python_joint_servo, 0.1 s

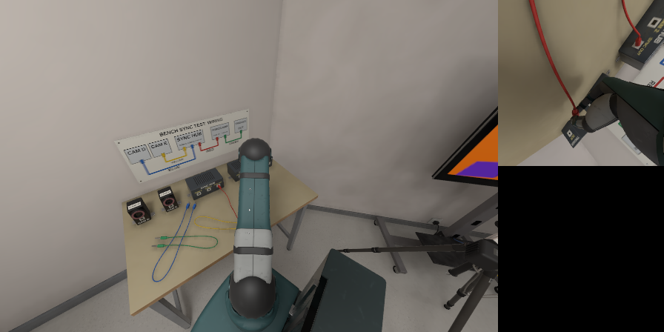R joints 55 50 112 -38 -98, 384 -524 61, -8 -92 -38, 90 10 -43, 2, tips 15 34 124, 16 58 126, 7 45 63. Torso joints 635. Base. Head -53 39. Camera -8 104 817, 46 -62 -63, -80 -60 0
arm.servo_j([0.959, 0.868, 1.962, -0.660, -1.710])
arm.gripper.move(0.002)
arm.move_thumb(0.015, 0.034, 0.124)
arm.move_index(0.016, 0.058, 0.126)
arm.move_middle(0.007, 0.045, 0.063)
torso.move(0.635)
base.move(0.000, 0.000, 0.000)
head.move(-0.926, 0.687)

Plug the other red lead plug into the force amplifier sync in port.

arm.servo_j([0.912, 0.871, 1.973, -0.642, -1.992])
arm.gripper.move(0.000)
arm.move_thumb(0.017, 0.049, 0.120)
arm.move_index(0.019, 0.043, 0.121)
arm.move_middle(0.007, 0.044, 0.064)
